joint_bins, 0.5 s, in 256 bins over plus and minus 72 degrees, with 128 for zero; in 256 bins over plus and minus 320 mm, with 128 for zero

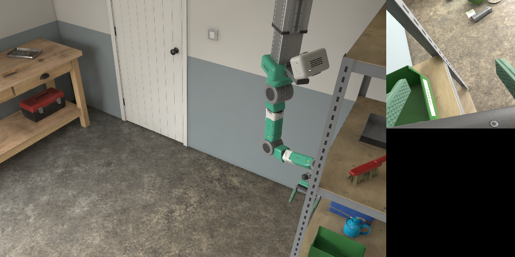R joints -17 -3 -6 113 -45 -90 -109, 434 16 238, 49 -55 -67, -80 -59 -11, 110. Torso joints 255. Base. Camera 1580 -770 1607, -80 15 -57, 18 98 1

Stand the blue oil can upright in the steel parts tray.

126 128 130 129 128 127 127 255 110 128 128 128
